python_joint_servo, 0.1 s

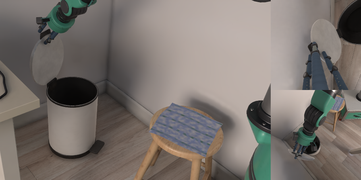R joints -47 88 -5 49 -1 4 59, 836 850 602, 48 50 -72, -3 -81 -59, 51. Torso joints 69. Camera -473 471 1264, 82 -3 -57, 4 -99 12
arm.servo_j([-0.812, 1.528, -0.084, 0.852, -0.019, 0.076, 1.028])
arm.gripper.move(0.051)
torso.move(0.069)

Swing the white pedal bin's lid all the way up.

arm.servo_j([-0.813, 1.546, -0.091, 0.824, 0.012, 0.097, 0.995])
